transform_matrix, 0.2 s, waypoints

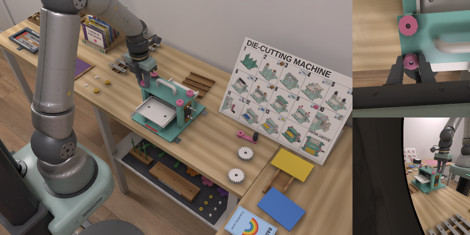R 457 79 144, -1 0 -100, 2 -100 0, 24. Camera -168 -634 981, 50 45 -74, 63 -78 -5
matrix: 1.000 0.019 -0.005 0.457 0.019 -1.000 0.002 0.079 -0.005 -0.002 -1.000 0.144; gripper: 0.024

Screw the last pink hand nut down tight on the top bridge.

matrix: 0.879 -0.477 -0.004 0.458 -0.477 -0.879 0.004 0.079 -0.005 -0.002 -1.000 0.145; gripper: 0.021
